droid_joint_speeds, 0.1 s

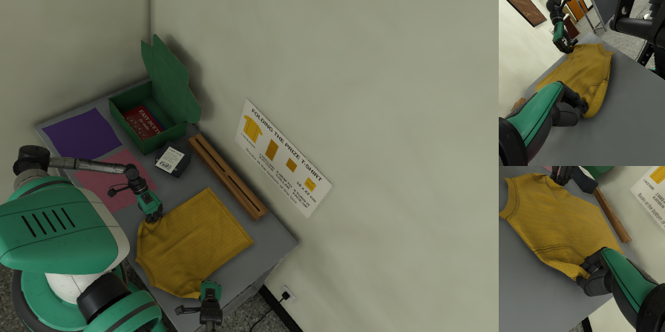R joints 5 75 -44 123 52 -27 -1, 331 -201 14, 4 3 -100, 67 74 5, 0, tips 16 44 122, 21 58 125, 4 55 124, -13 53 122, -27 55 109. L joints 15 61 -41 105 99 -54 -74, 343 181 13, 1 -14 -99, -4 99 -14, 0, tips 14 -60 116, 21 -48 122, 4 -50 123, -13 -49 122, -27 -51 110. Torso joints 323. Base. Camera -28 -422 1534, 48 31 -82, 74 -64 19

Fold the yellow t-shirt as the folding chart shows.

[0.00, 0.00, 0.00, 0.00, 0.00, 0.00, 0.00, 1.00, 0.000, 0.000, 0.000, 0.000, 0.000, 0.000, 0.000, 0.000, 0.000, 0.000, 0.000, 0.000, 0.000, 0.000, 0.000, -0.01, 0.01, 0.00, 0.01, 0.00, 0.01, 0.00, 1.00, 0.000, 0.000, 0.000, 0.000, 0.000, 0.000, 0.000, 0.000, 0.000, 0.000, 0.000, 0.000, 0.000, 0.000, 0.000, 0.000, 0.000, 0.000, 0.00]
